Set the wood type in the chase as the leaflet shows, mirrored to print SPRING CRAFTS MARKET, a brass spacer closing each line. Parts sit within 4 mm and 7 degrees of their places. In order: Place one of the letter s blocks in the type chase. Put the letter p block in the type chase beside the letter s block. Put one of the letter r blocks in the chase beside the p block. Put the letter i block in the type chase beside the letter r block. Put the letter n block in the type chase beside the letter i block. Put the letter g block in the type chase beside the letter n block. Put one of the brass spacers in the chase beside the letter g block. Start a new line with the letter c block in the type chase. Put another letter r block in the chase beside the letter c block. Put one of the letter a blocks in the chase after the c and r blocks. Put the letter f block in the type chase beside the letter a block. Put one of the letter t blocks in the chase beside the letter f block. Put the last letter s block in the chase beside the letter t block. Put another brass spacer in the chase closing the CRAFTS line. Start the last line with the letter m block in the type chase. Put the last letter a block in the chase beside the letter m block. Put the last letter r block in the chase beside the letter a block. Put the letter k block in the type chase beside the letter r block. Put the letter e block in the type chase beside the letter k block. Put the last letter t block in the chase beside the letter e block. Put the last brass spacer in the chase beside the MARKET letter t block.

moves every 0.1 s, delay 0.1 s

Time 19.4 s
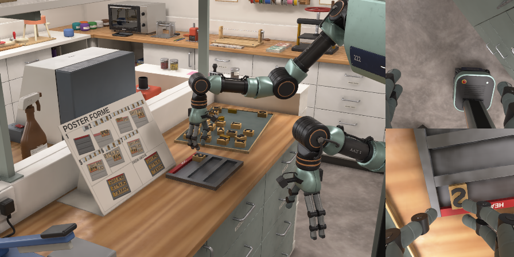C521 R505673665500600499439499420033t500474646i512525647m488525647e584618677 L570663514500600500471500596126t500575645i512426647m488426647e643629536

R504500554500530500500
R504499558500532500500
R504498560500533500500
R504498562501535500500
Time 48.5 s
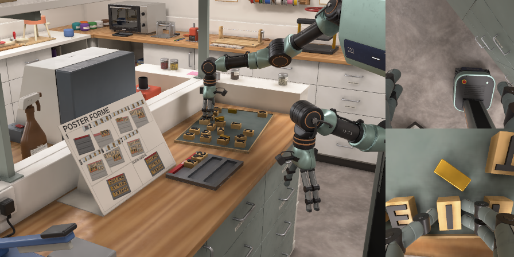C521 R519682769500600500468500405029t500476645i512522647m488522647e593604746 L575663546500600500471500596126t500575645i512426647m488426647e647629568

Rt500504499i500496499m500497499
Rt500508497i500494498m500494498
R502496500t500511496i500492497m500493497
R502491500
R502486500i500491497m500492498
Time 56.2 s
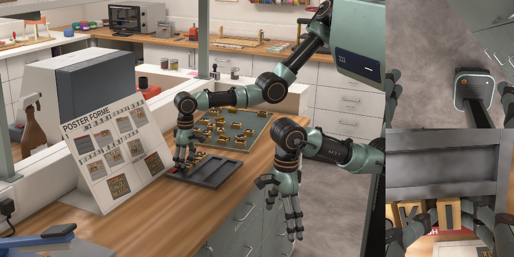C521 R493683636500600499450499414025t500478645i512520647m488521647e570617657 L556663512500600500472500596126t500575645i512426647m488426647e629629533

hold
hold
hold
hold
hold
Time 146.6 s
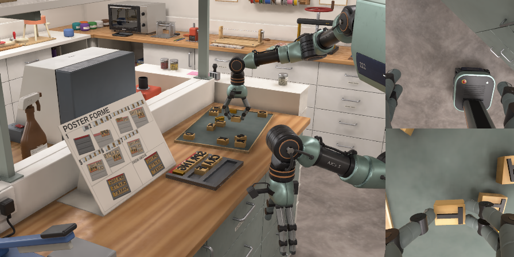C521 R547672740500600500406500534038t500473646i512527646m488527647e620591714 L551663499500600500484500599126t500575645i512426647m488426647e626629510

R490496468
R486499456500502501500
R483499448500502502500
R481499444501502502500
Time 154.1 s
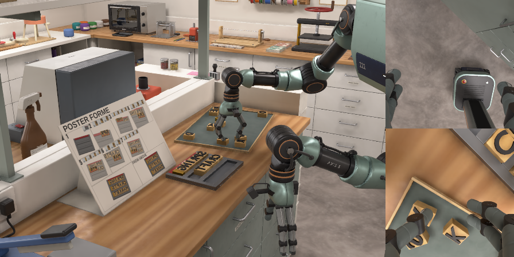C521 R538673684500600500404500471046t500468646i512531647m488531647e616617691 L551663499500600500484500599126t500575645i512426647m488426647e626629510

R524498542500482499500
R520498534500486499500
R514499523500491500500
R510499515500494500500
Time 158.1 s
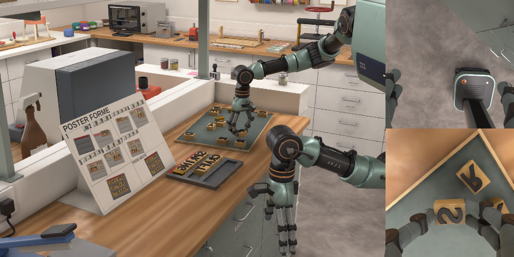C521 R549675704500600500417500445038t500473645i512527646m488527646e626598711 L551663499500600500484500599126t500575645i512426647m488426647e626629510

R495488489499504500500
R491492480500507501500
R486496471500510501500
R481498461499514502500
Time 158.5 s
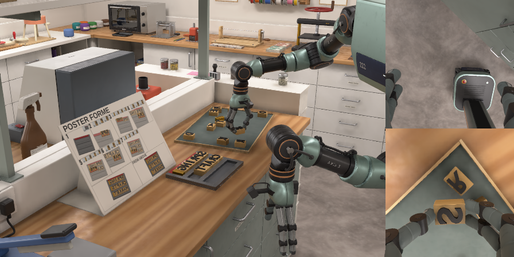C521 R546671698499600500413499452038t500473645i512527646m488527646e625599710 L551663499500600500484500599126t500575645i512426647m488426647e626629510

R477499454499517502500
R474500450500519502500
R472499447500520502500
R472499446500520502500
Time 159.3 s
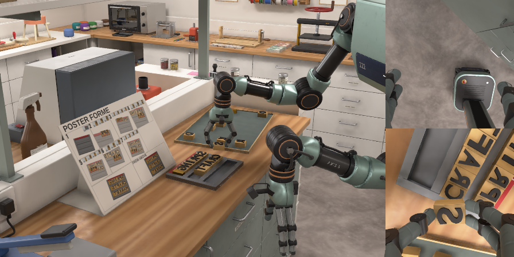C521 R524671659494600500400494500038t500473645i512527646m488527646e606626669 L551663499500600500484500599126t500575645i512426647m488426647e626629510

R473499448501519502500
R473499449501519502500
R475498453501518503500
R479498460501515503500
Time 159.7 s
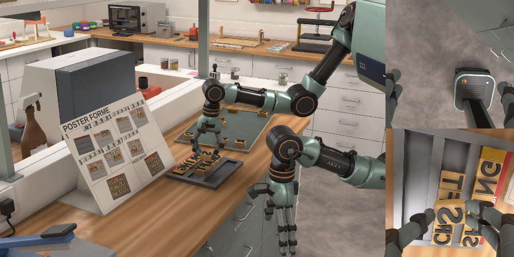C521 R512671637492600503405491529038t500473645i512527646m488527646e595625645 L551663498500600500484500599126t500575645i512426647m488426647e626629510

R484499468501512502500
R489499477500509501500
R494499486500505501500
R497499494500502501500
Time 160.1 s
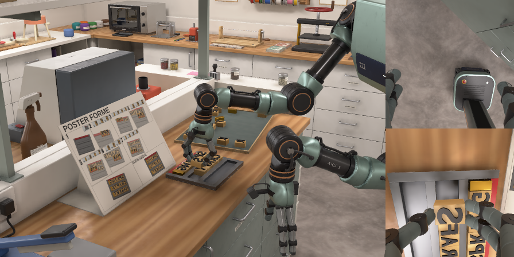C521 R504671622490599506413489547038t500473645i512527646m488527646e588619633 L551663498500600500484500599126t500575645i512426647m488426647e626629510

hold
hold
hold
hold
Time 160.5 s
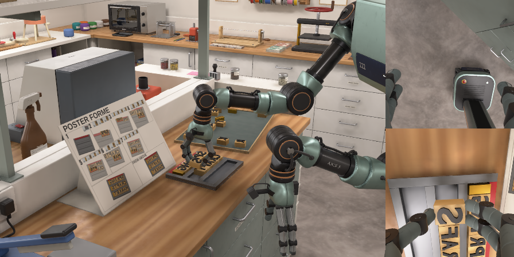C521 R503671621490599506413488548038t500473645i512527646m488527646e587619632 L551663498500600500484500599126t500575645i512426647m488426647e626629510

hold
R501499502
hold
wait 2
R501503500500501500500
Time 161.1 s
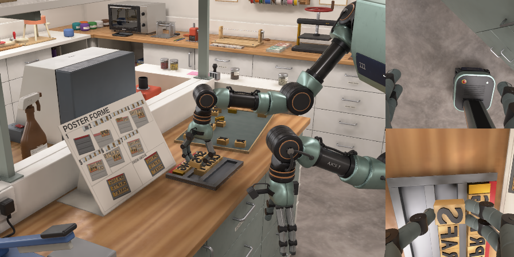C521 R503671621490599506413488548038t500473645i512527646m488527646e587619632 L551663498500600500484500599126t500575645i512426647m488426647e626629510

R501508500
R501512500500501500500
R501514501
R501514501
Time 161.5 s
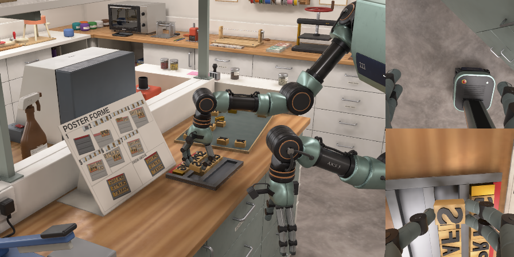C521 R503674621490599506414488549038t500473645i512527646m488527646e587619632 L551663498500600500484500599126t500575645i512426647m488426647e626629510

R502512501
R503508500
R504503499
R502501500498500497500
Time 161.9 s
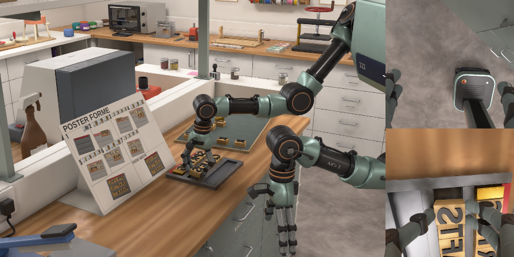C521 R503680621490599507414488549038t500473645i512527646m488527646e588619632 L551663498500600500484500599126t500575645i512426647m488426647e626629510

R501501502496500494500
R500502503496500493500
R500502503496500494500
R500500502498500496500
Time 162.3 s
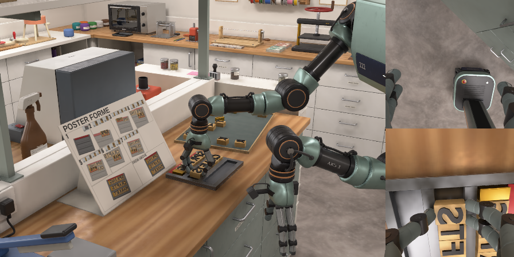C521 R503681622498600502413497549038t500473645i512528646m488528646e584616634 L551663498500600500484500599126t500575645i512426647m488426647e626629510

hold
hold
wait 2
Rt500507499i500494499m500494499
R502498500t500502500i500498500m500498500
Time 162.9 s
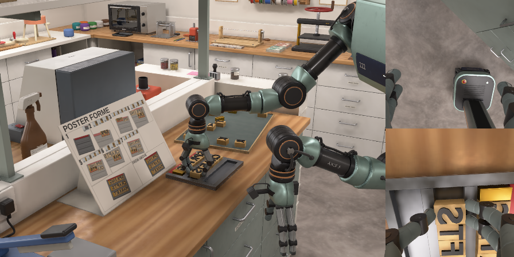C521 R503681622500600501413500550038t500473645i512528646m488527646e581614634 L551663498500600500484500599126t500575645i512426647m488426647e626629510

R502497500t500499500i500501500m500501500
Rt500498500i500502500m500502500
R501497501t500497500i500503500m500503500
R501495501
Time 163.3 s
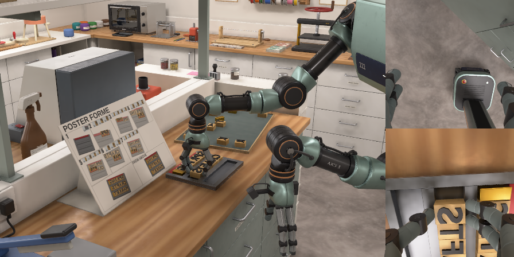C521 R503681622500600501413500550041t500471646i512529647m488529647e582614634 L551663498500600500484500599126t500575645i512426647m488426647e626629510

R501488501m500501500
R502483501t500499500
R504482506500499500500
R506485513500498500500
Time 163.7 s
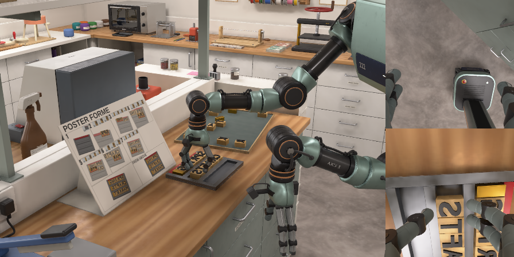C521 R503677622500600501413500550045t500469646i512531647m488531647e582615635 L551663498500600500484500599126t500575645i512426647m488426647e626629510

R510490524500496500500t500499500
R514495534500494500500
R519498545499492500500
R523500554499491500500
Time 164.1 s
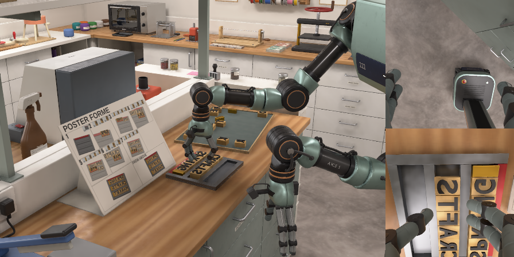C521 R507673631500600501411499545045t500468646i512531647m488531647e586619641 L551663498500600500484500599126t500575645i512426647m488426647e626629510

R524500559500490500500
R525499561500489500500
R526499562500489500500
R525500561500489500500
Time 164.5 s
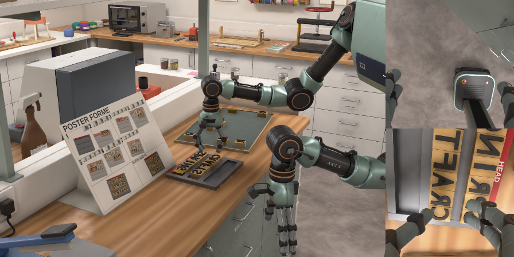C521 R517673655499600500405499531046t500468646i512531647m488531647e596623661 L551663499500600500484500599126t500575645i512426647m488426647e626629510

R526500562500489499500
R526499561500490499500
R525499561500489500500
R525499562500489500500
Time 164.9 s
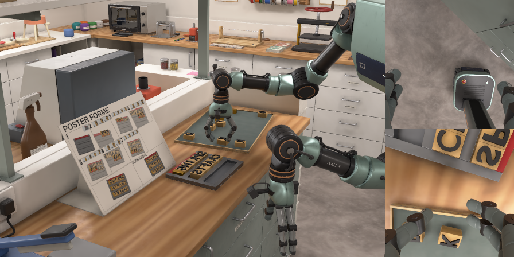C521 R528673681500600500401500515046t500468646i512531647m488531647e607618685 L551663499500600500484500599126t500575645i512426647m488426647e626629510

R526499561500489500500
R526499561500489500500
R526499560500490500500
R526499562500489500500
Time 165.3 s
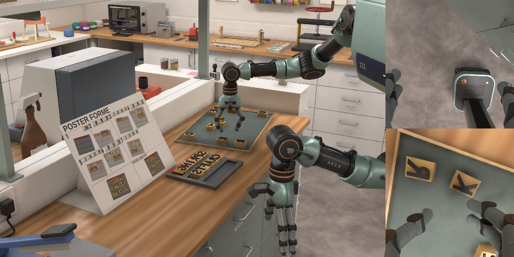C521 R538673707500600500400500499046t500468646i512531647m488531647e617605704 L551663499500600500484500599126t500575645i512426647m488426647e626629510

R525499558500489500500
R524498556500490500500
R521498548500492500500
R517498538500493501500
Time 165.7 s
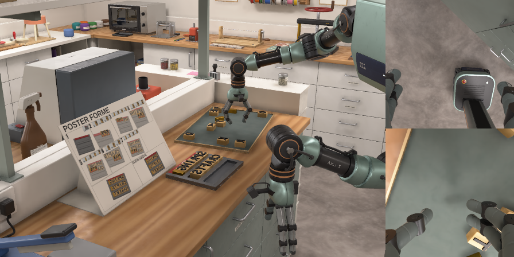C521 R549673733500600500401500483046t500468646i512531647m488531647e622590715 L551663499500600500484500599126t500575645i512426647m488426647e626629510

R512499525500495500500
R509499517501497500500
R505499506
R503498502
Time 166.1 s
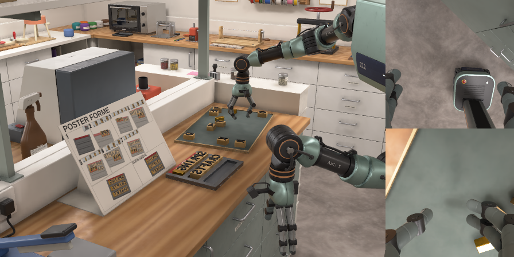C521 R553673745500600499403500476046t500468646i512531647m488531647e623587716 L551663499500600500484500599126t500575645i512426647m488426647e626629510

R501498499500500500500
hold
hold
hold
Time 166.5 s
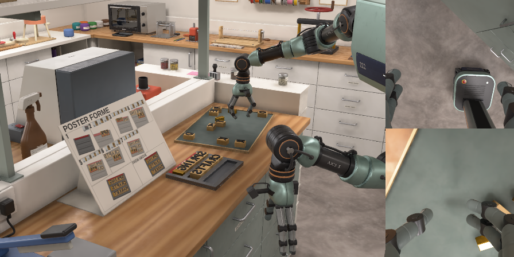C521 R554673746500600500403500475046t500468646i512531647m488531647e623586717 L551663499500600500484500599126t500575645i512426647m488426647e626629510

hold
R502498498
R502498497
hold
hold
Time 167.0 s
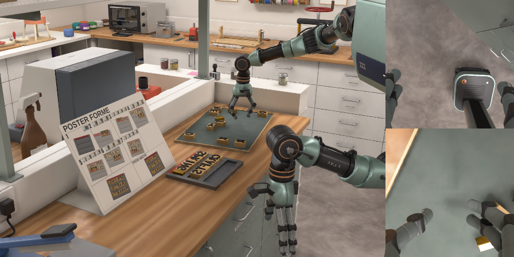C521 R554673746500600500403500476046t500468646i512531647m488531647e623586717 L551663499500600500484500599126t500575645i512426647m488426647e626629510

hold
B500497502
B498486507
B497471515
B495456523
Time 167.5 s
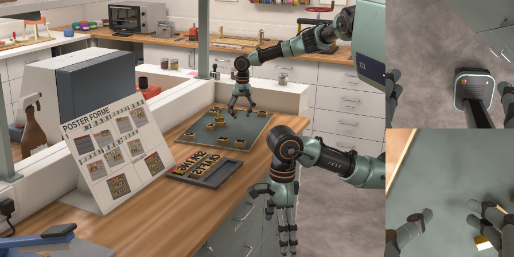C521 R553673746500600500403500475046t500468646i512531647m488531647e622586719 L552663499500600500483500599126t500575645i512426647m488426647e626629512

B495447528
B494444529
B495448527
B496458523
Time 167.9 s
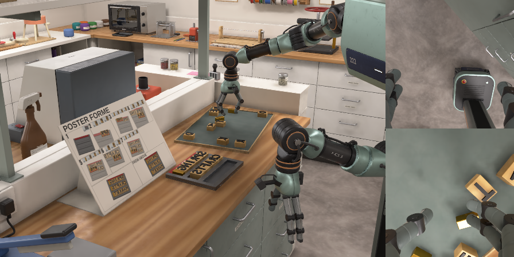C521 R542673757500600500405500469046t500468646i512531647m488531647e610586736 L557663510500600500477500597126t500575645i512426647m488426647e631629530

B497472516
B499490507
hold
hold
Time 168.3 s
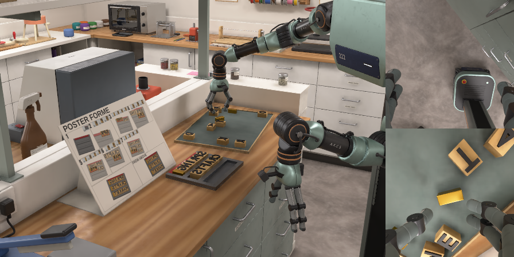C521 R530674767500600499407500463046t500468646i512531647m488531647e603585747 L560663521500600500471501596126t500575645i512426647m488426647e633629541

hold
hold
hold
hold
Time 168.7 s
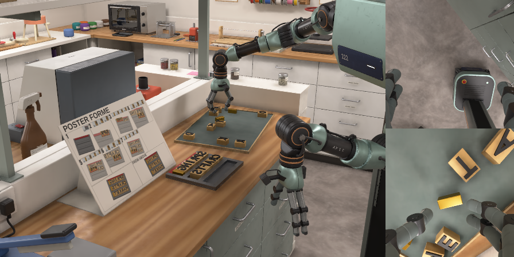C521 R531673765500600500407500463046t500468646i512531647m488531647e603586745 L560663519500600500471500596126t500575645i512426647m488426647e633629541

hold
hold
hold
hold
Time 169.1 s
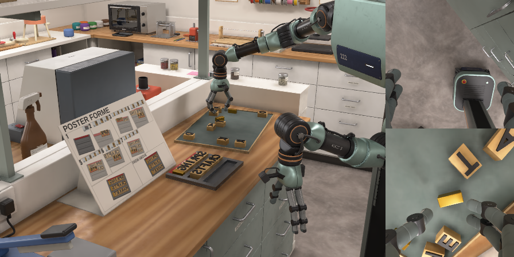C521 R531673765500600500407500463046t500468646i512531647m488531647e603586746 L560663520500600500471500596126t500575645i512426647m488426647e633629541

R501505500t500498500i500502500m500502500
R500511498
R501515497
R501514498
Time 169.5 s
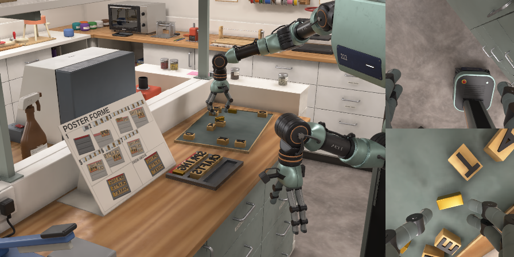C521 R531676765500600500407500463048t500467646i512532646m488532647e602589744 L560663520500600500471500596126t500575645i512426647m488426647e633629541

R502511499
R502507499
hold
hold
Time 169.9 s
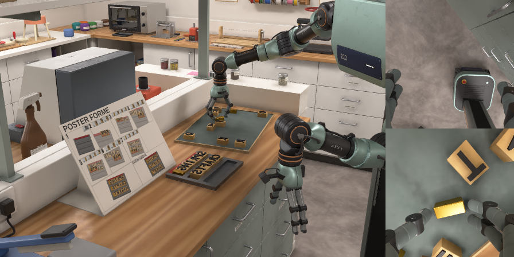C521 R531681765500600500407500463049t500466646i512533646m488532647e601594741 L560663520500600500471500596126t500575645i512426647m488426647e633629541

hold
hold
hold
R501498500
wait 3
R501499500t500506500i500492500m500495500
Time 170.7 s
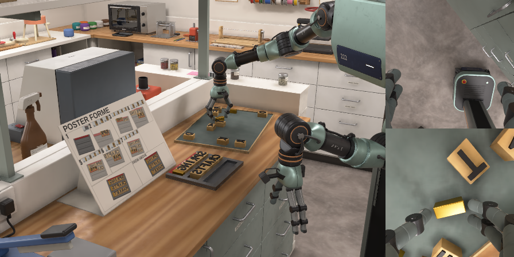C521 R530681765500600500407500463049t500466646i512533646m488532647e601594741 L560663520500600500471500596126t500575645i512426647m488426647e633629541

R501500500i500490500
Ri500495500m500495500
R502499499t500506500i500501500m500495500
Rt500501500i500501500m500495500
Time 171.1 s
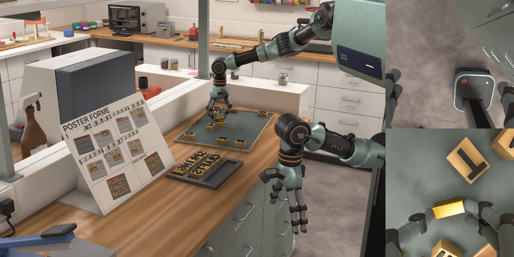C521 R530682765500600500407500463039t500471646i512527647m488528647e601594741 L560663520500600500471500596126t500575645i512426647m488426647e633629541

Rt500503499i500496499m500498499
R501496499t500507498i500490498m500496499
R501494499t500512496i500487497m500493498
R501488499t500513496i500487497m500493498
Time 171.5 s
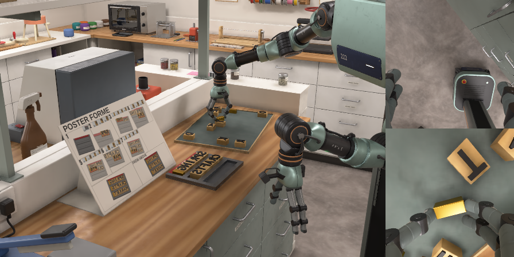C521 R530681765500600500407500463035t500473646i512527647m488523646e601594741 L560663520500600500471500596126t500575645i512426647m488426647e633629541

R501483499t500513496i500486497m500493498
R501481500
R502481499i500484496
R501484494500498500500
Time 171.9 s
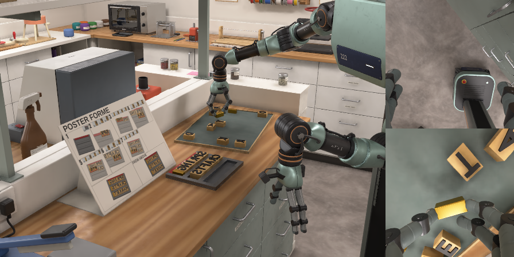C521 R530675765500600500407500463030t500476645i512528647m488516644e602589744 L560663520500600500471500596126t500575645i512426647m488426647e633629541

R499487487500495499500
R496492476500491499500t500510498
R494495466500487500500
R492498454500483499500t500509498m500501501
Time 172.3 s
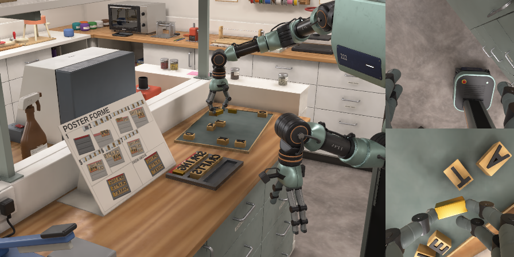C521 R529671760501600500410501457029t500476645i512528647m488516644e603585746 L560663520500600500471500596126t500575645i512426647m488426647e633629541

R491498446501479499500i500487497
R489498440501477500500t500508498m500502501
R489498437501476500500t500507498i500488497
R489499437501476499500t500506498m500502500
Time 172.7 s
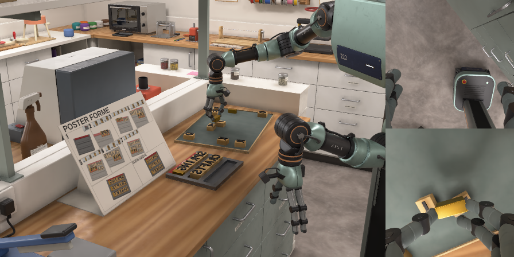C521 R524671735501600502429502429030t500475646i512528647m488517645e602595741 L560663520500600500471500596126t500575645i512426647m488426647e633629541

R489499438501476499500t500505498i500489497
R489498439501476500500m500502500
R488498437501476500500t500507498i500487497m500501500
R488499437501476500500t500510498i500486497m500499500
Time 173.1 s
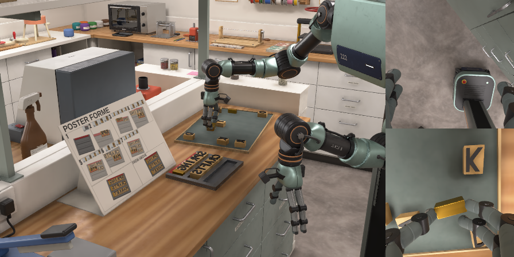C521 R519671713501600504454504411032t500474645i512528647m488518645e597612725 L560663520500600500471500596126t500575645i512426647m488426647e633629541

R489499438501476500500t500512497i500484496m500497499
R490499439502476500500
R489498438502476500500i500485496
R489498438501477501500t500509497i500486496m500499500
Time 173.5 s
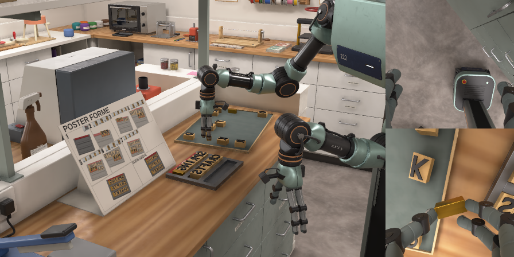C521 R513671683500600506493506400030t500475646i512528647m488517644e591623701 L560663520500600500471500596126t500575645i512426647m488426647e633629541

R489499439501477501500i500487497m500500501
R489499438501475501500t500508498m500501501
R489499440501476501500t500507498
R489499438501476501500i500488497m500501500
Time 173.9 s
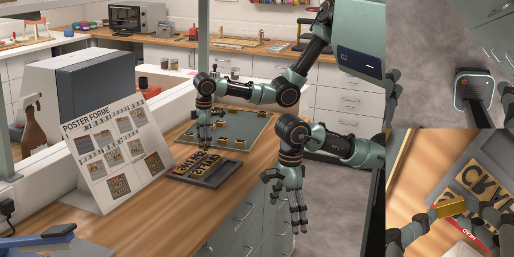C521 R507671657497600507527508404030t500475645i512528647m488517645e586626676 L560663520500600500471500596126t500575645i512426647m488426647e633629541

R489499438501476501500t500506498m500502500
R489498441501477501500
R490498443500477502500i500487497
R492498453500481502500t500508498i500486496m500499500
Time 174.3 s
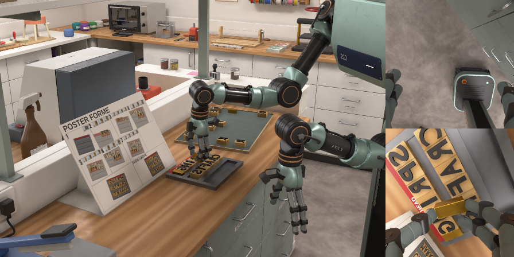C521 R502671631493599507558510419032t500475645i512528647m488518645e582620655 L560663520500600500471500596126t500575645i512426647m488426647e633629541

R494499463500485501500t500509498i500485496
R496499475500490501500
R498498485500493501500
R500498493i500487497
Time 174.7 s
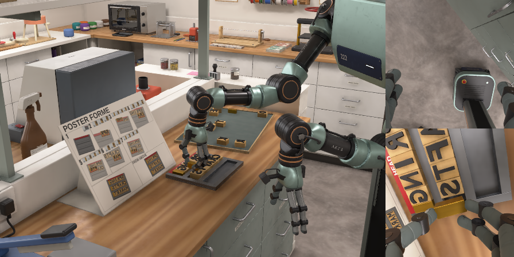C521 R499672616490599507573512433031t500475646i512527647m488517645e578614645 L560663519500600500471500596126t500575645i512426647m488426647e633629541

hold
R501499501
Rt500507498i500488497m500501500
hold
Rt500506498i500489497
Rm500501500
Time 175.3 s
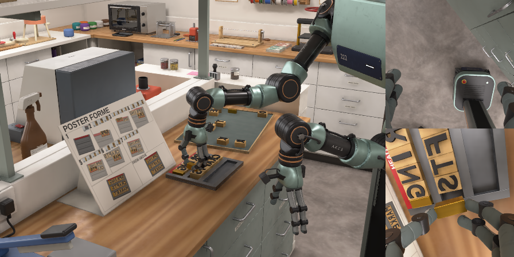C521 R499671615490599506574512434032t500474646i512528647m488518645e578613644 L560663520500600500471500596126t500575645i512426647m488426647e633629541

R501499502t500507498i500487496
R501500503t500508498i500486496m500499500
Rt500509498
Rt500510497i500486496
hold
Rt500509498i500487497
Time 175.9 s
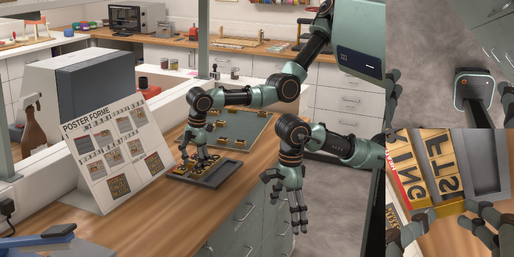C521 R498672615490599506574512434031t500474646i512527647m488517645e578613644 L560663520500600500471500596126t500575645i512426647m488426647e633629541

R501500500
R501504500502502501500
R501509500
R501511500501501501500t500507498i500488497m500501500
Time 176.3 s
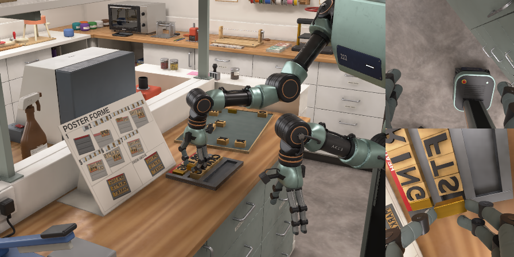C521 R498673615489599508573513433031t500475646i512528647m488517645e578613644 L560663520500600500471500596126t500575645i512426647m488426647e633629541

R501510502
R502506503t500506498i500489497m500502500
R503504503
R502504502t500507498i500487496
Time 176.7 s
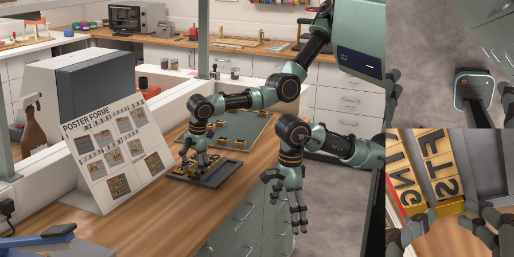C521 R499677615489599508573514433032t500474646i512528647m488518645e578613644 L560663520500600500471500596126t500575645i512426647m488426647e633629541

R502505501500500499500t500508498i500486496m500499500
R502503500499500497500t500510497i500485496m500498500
R501502500497500494500t500511497m500497499
R498502502494500490500
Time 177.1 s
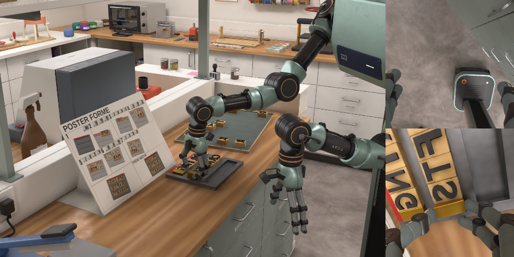C521 R499680615492599507573511433031t500474646i512527647m488518645e577612644 L560663520500600500471500596126t500575645i512426647m488426647e633629541

R498502503494500490500t500510497m500499500
R500500502496500494500i500487497
hold
Rt500509498m500501500
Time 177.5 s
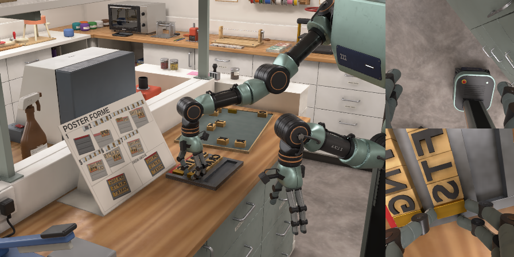C521 R498681616503600501574498432031t500475646i512527647m488517645e569605646 L560663520500600500471500596126t500575645i512426647m488426647e633629541

Rt500508498i500487497
R501498501
Rt500506498i500490497
Rt500502499i500497499
